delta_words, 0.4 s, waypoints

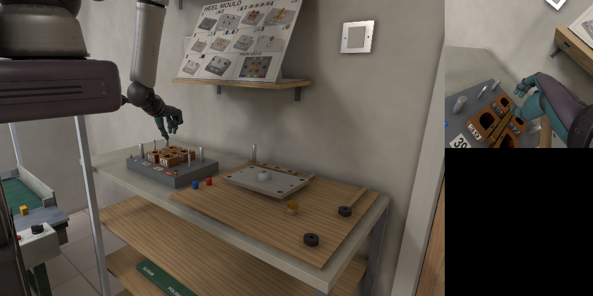R -192 244 990, 10 94 32, 31 -33 89, 25, tips 15 26 125, 24 67 126, 6 67 125, -10 40 66, -21 39 59. Base. Camera 380, 0 29 96, 100 1 0

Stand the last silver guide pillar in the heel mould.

R right 168 down 6 away 1 tipaway 2 cw 12 tipright 2 close 1t500500500i500500500m500500500r500500500l500500500 B500500500
